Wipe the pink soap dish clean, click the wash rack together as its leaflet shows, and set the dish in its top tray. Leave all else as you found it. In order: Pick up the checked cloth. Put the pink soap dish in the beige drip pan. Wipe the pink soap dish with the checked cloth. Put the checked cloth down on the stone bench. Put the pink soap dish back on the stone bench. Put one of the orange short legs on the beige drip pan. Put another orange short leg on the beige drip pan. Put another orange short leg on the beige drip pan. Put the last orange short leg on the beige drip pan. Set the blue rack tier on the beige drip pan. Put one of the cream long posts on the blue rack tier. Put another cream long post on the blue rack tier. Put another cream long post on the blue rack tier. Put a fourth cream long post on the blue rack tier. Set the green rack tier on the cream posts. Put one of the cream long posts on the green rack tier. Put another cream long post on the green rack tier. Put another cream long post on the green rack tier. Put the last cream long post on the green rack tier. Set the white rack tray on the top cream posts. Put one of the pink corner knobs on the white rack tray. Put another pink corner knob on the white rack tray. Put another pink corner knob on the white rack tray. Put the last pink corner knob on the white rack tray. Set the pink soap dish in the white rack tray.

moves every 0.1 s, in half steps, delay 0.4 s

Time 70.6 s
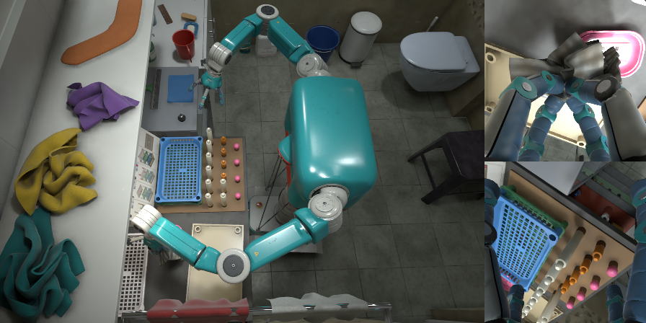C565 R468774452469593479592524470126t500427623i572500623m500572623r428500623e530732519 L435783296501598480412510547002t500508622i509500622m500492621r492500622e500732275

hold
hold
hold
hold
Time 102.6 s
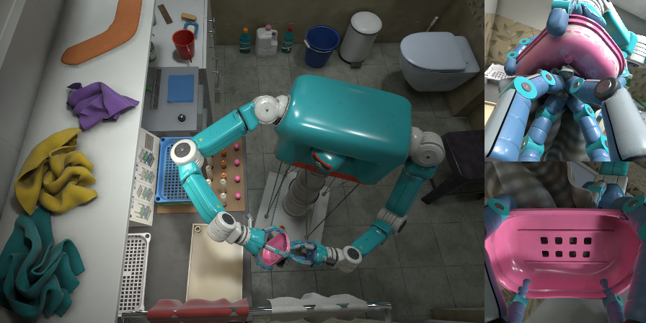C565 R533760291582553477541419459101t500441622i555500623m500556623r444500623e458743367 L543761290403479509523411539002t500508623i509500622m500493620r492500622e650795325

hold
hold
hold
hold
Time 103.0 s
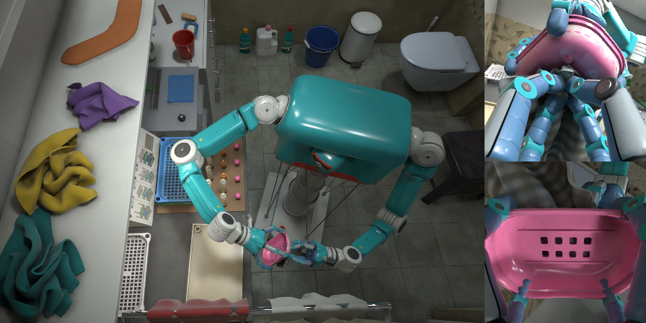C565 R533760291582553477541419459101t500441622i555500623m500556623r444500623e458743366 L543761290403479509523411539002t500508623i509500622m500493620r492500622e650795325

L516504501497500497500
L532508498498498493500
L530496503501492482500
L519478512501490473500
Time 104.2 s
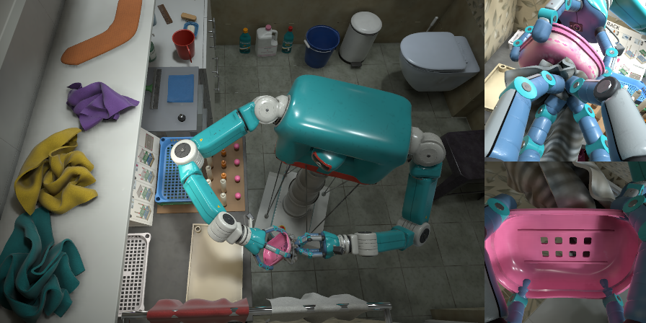C565 R533761291582553477541419459101t500441622i556500623m500556623r444500623e458743366 L550756293400508498492409540002t500508623i509500622m500493620r492500622e663786313

L478482509501492482500
L461496504500496492500
L469500501m500538460
hold
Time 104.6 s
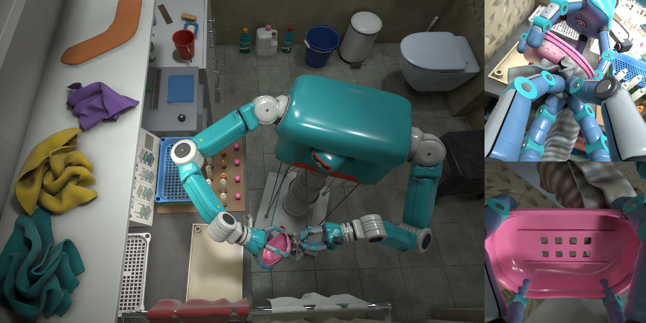C565 R533761291582553477541419459101t500441622i556500623m500556623r444500623e458743366 L552749296406533487465414538002t500508623i509500622m500492620r492500622e659778306

R506494503500500500500
hold
hold
R503496503 L495496487
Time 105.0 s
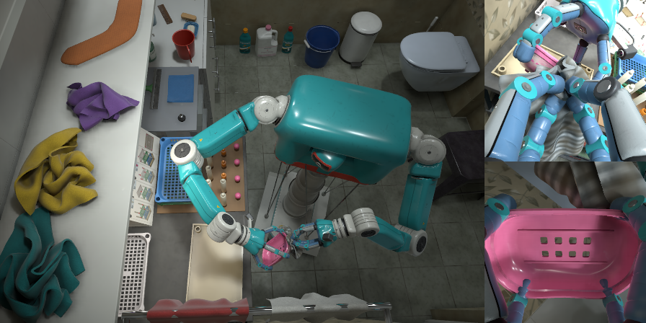C565 R533761290582553477541419459101t500441622i555500623m500556623r443500623e458743366 L546748296409538484458417537002t500508623i509500622m500492621r492500622e651773303

L493492466
L487496452
L480506451
L480510465
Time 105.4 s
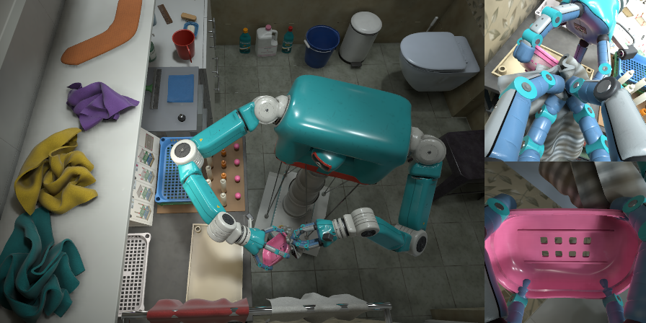C565 R533761290581553477541419458101t500441622i555500623m500556623r443500623e458743366 L546748296409538484458417537002t500508623i509500622m500492621r492500622e651773303

L487512485
L497508506
L505506524
L507504542
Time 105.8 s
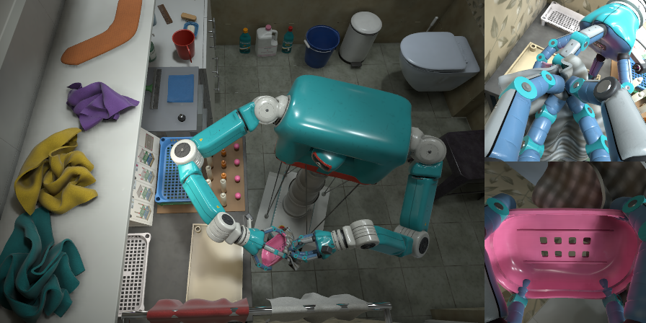C565 R532762290581554477541419457101t500441622i555500623m500556623r443500623e458743367 L544747286409538484459417537002t500508623i509500622m500492621r492500622e650769301

L510506556
L506514561
L498524558
L489534547
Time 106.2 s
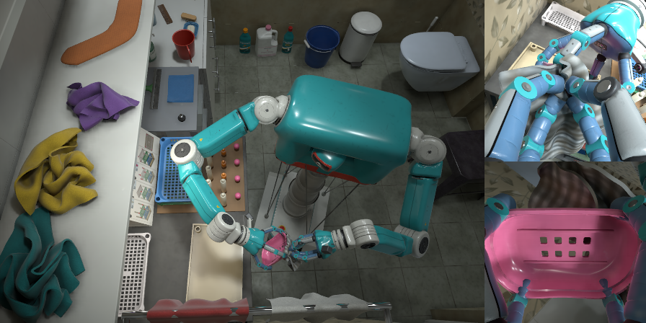C565 R532762291581554477541419457101t500441622i555500623m500556622r444500622e458743367 L545747288409538483458417537002t500508623i509500622m500492621r492500622e650770301

L481540535e488534527
L482532519
L487520505
L496504493
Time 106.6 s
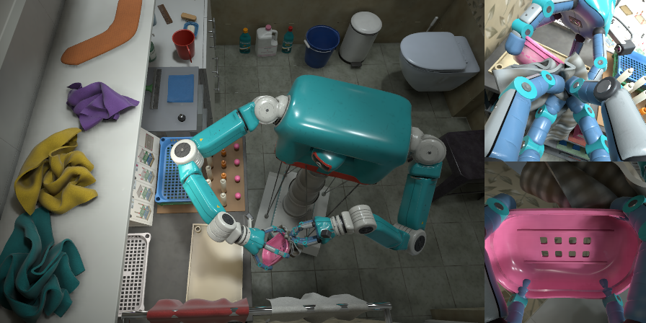C565 R533761291581553477541419458101t500441622i555500623m500556622r443500622e458743367 L546750300409538483459417537002t500508623i509500622m500492621r492500622e650774304

L505490486
L511478477
L512468473
R507496507499498501500 L521466478
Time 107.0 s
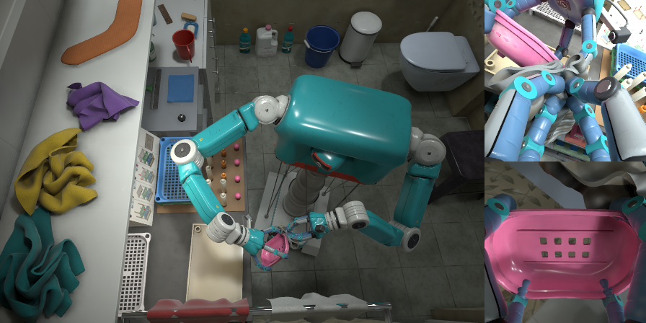C565 R532762290581554477542419459101t500441622i555500623m500556622r443500622e458743367 L543755304409538484459417537002t500508623i509500622m500492621r492500622e649779307

R506496505494496503500 L528466488
R503496503471482508500 L531470496
R501496501441462516500 L528474499
R500498503421448522500 L517482499
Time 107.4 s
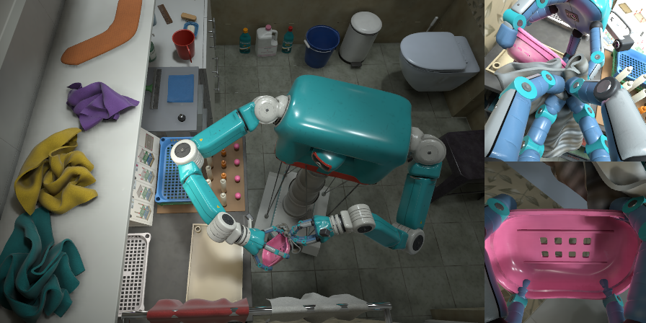C565 R533761290581553477541419458101t500441622i555500623m500556622r443500622e458743366 L546750299409538484458417537002t500508623i509500622m500492621r492500622e650775305

R499498501414446524500 L507492501
R499498501413444523500 L499500501
R500498503413444525500 L492504500
R501496501416446525500 L477516495
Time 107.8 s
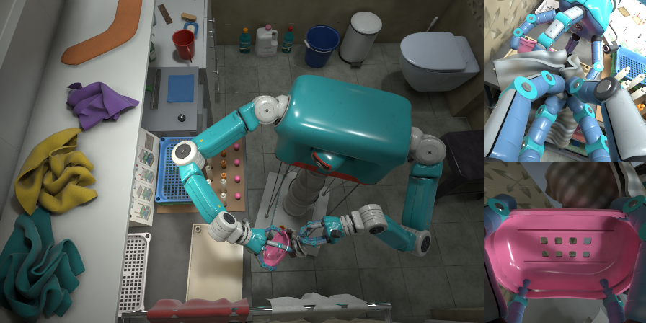C565 R533760291581554477554416494101t500441622i555500623m500556622r443500622e459745366 L552744298409538484458417537002t500508623i509500622m500492621r492500622e654772302

R501498501423450521500 L464528491
R499498501448466514500 L463530490
R500498503478486506500 L470522491
L484512496
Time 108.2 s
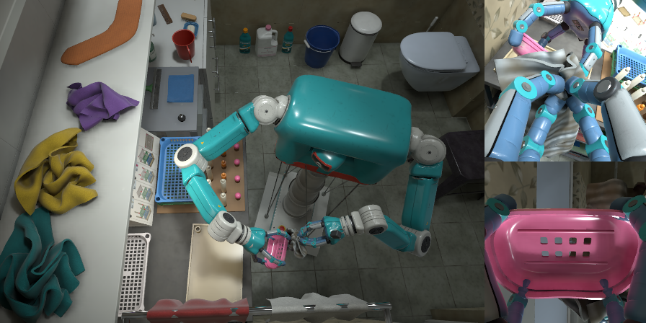C565 R533761291581554476554447566101t500441622i555500623m500556622r443500622e460750366 L551745297409538484458417537002t500508623i509500622m500492621r492500622e654772302

hold
R503494503 L499502501
hold
hold
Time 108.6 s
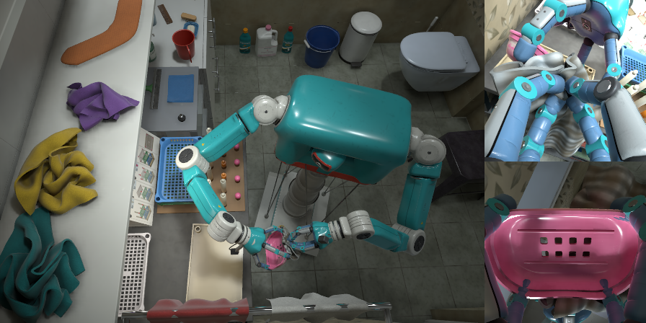C565 R533761290581553476542476588101t500441622i555500623m500556622r444500622e461753366 L544751295409538484459417537002t500508623i509500622m500492621r492500622e650774304

hold
L499490477
L497484462
L498496487
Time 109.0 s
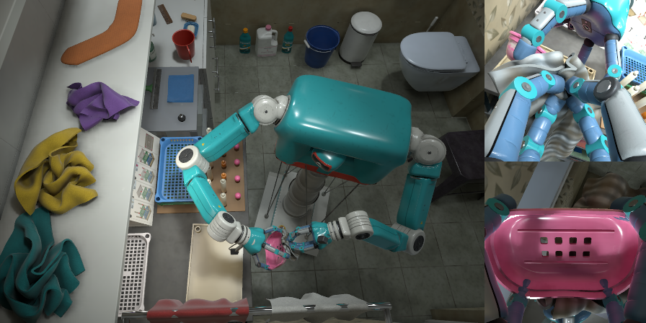C565 R533761290581553476542476588101t500441622i555500623m500556622r444500622e461753366 L544751295409538484459417537002t500508623i509500622m500492621r492500622e650774304

L500514530
L499524557
L499524559
L498508517
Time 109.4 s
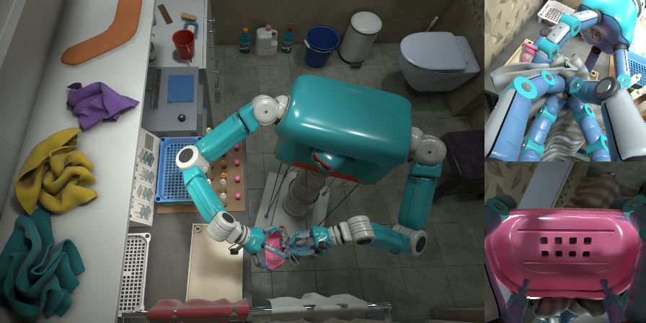C565 R533761290581553476542476587101t500441622i555500623m500556622r444500622e461753366 L543750291409538484459417537002t500508623i509500622m500492621r492500622e650772302

L499486469
L498474441
L500474442
L501492484
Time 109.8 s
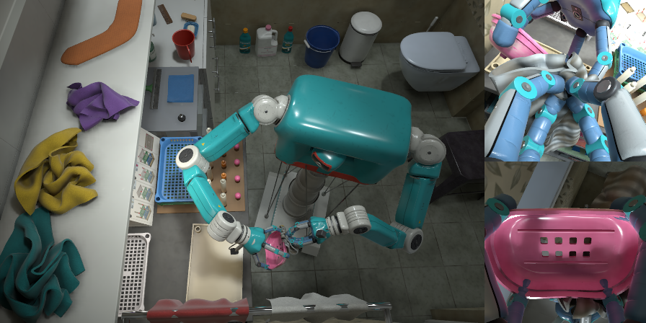C565 R533761291581553476542476588101t500441622i555500623m500556622r444500622e461753366 L543754300409538484459417537002t500508623i509500622m500492621r492500622e649776306

L500512530
L499522551e492532523
L503518552
R503494503497498500500 L521492530
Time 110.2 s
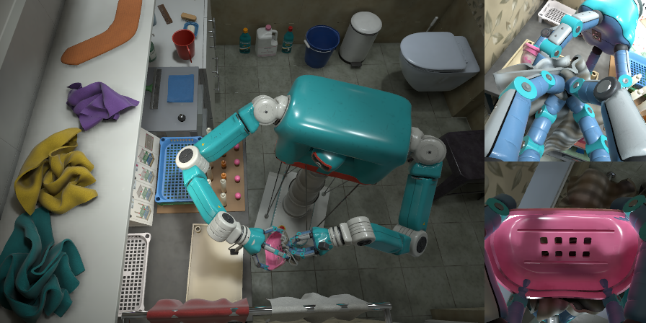C565 R533761290581553476542476587101t500441622i555500623m500556622r444500622e461753366 L543750290409538484459417537002t500508623i509500622m500492621r492500622e650771302

R504494501489492503500 L538460506
R501496501462476511500 L542450493
R499498501433458519500 L535458495
R499498501417446524500 L520476499
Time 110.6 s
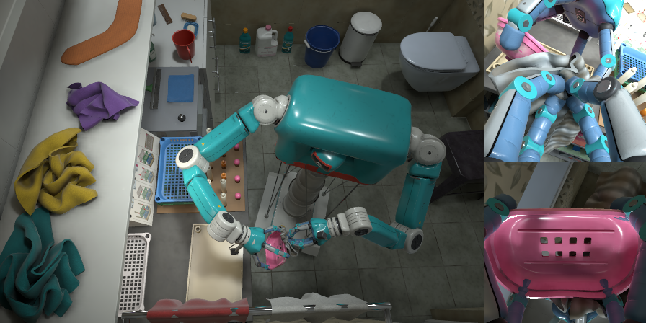C565 R533761291581553476542476588101t500441622i555500623m500556622r444500622e461753366 L544753298409538484459417537002t500508623i509500622m500492621r492500622e650776305

R501498501414444524500
R501498501412444524500 L497498500
R500498503413444525500 L490502499
R500496503417446524500 L480512498
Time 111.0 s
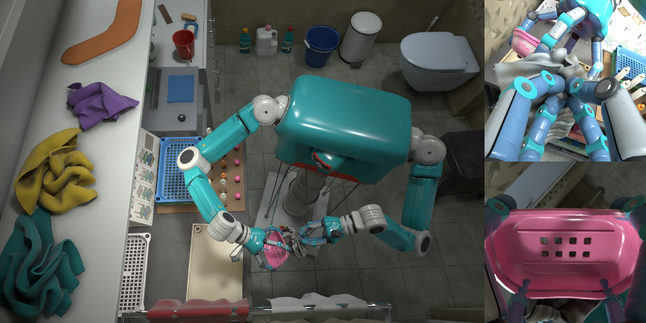C565 R533761291581553476520513597101t500441622i555500623m500556622r444500622e462755366 L552744298409538484458417537002t500508623i509500622m500492621r492500622e653772302

R500496503429454521500 L473518494
R499498501456472511500 L473518494
R499498501485490505500 L479512496
hold
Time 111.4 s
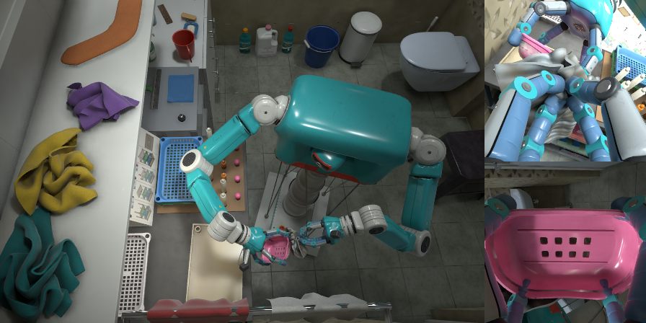C565 R533761291581553476475569568101t500441622i555500623m500556622r444500622e464758365 L551745297409538484458417537002t500508623i509500622m500492621r492500622e653772302

hold
R506494503
hold
hold
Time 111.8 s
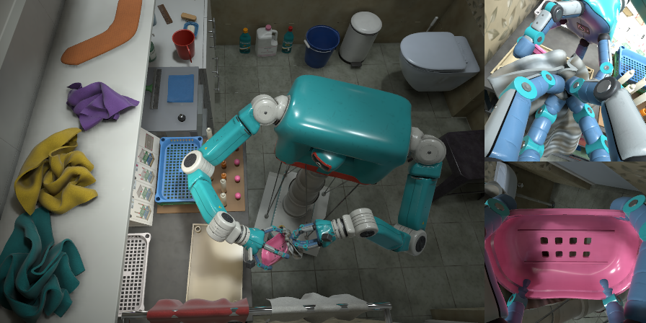C565 R532761290581553476459581542101t500442622i555500622m500556622r444500622e465760365 L546749296409538484459417537002t500508623i509500622m500492621r492500622e650773303

L495496479
L492492459
L487498449
L480506454
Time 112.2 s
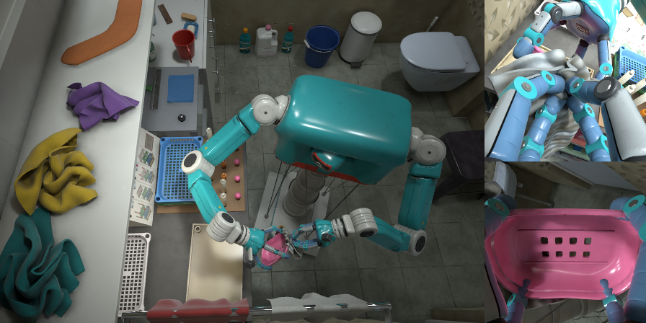C565 R533761290581553476459581542101t500442622i555500623m500556622r444500622e466760365 L546748296409538484459417537002t500508623i509500622m500492621r492500622e650773303

L482510472
hold
L497506509
L505504527
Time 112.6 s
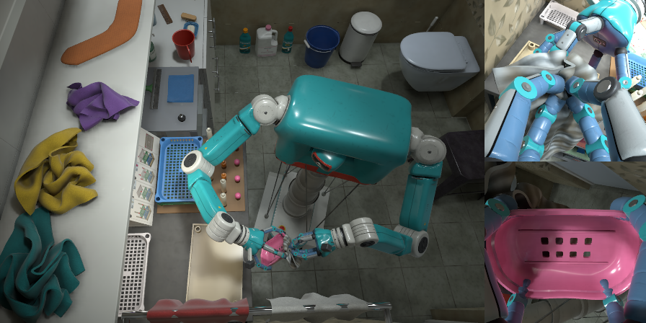C565 R532761290581553476459581542101t500442622i555500623m500557622r444500622e465760365 L544748288409538484459417537002t500508623i509500622m500492621r492500622e650770301

L508504544
L509506558
L503516561
L495526555
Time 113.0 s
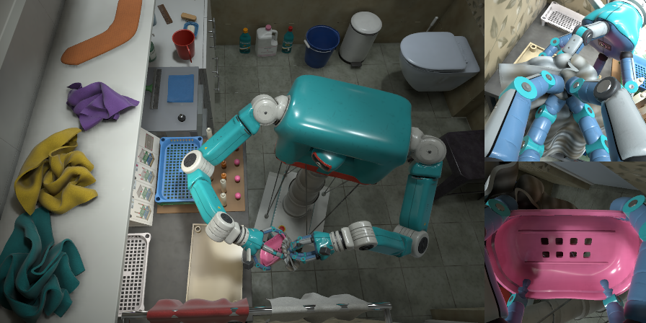C565 R532762290581553475460581543101t500442622i555500623m500557622r444500622e465760365 L544748287409538484459417537002t500508623i509500622m500492621r492500622e650770301

L486536541
L481542529
L485530513
L490518502
